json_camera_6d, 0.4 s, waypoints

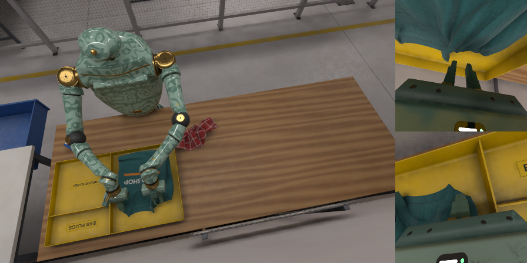R -403 413 1049, 14 87 48, -98 18 -4, 0. L -207 365 1020, 11 86 51, 98 -17 7, 22. Base. Camera 1137, -3 -42 -91
{"right": {"position": [-0.403, 0.413, 1.049], "rotation": [0.121, 0.462, -0.878, -0.982, 0.184, -0.039], "gripper": 0.000}, "left": {"position": [-0.207, 0.365, 1.020], "rotation": [-0.142, -0.490, 0.860, 0.984, -0.167, 0.068], "gripper": 0.022}, "base": [0.000, 0.000, 0.000]}

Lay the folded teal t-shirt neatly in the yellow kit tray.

{"right": {"position": [-0.403, 0.415, 1.051], "rotation": [0.121, 0.465, -0.877, -0.982, 0.184, -0.039], "gripper": 0.004}, "left": {"position": [-0.208, 0.366, 1.009], "rotation": [-0.140, -0.474, 0.869, 0.984, -0.166, 0.068], "gripper": 0.022}, "base": [0.000, 0.000, 0.000]}
